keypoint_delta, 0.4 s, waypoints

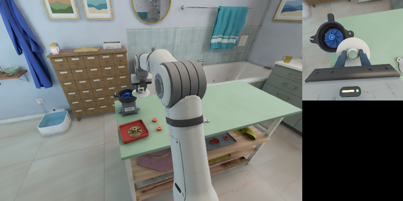R -64 390 712, -11 91 41, 97 1 24, 39. Camera 1419, 0 55 83, 100 0 0

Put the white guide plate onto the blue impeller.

R424496544495500494483501502
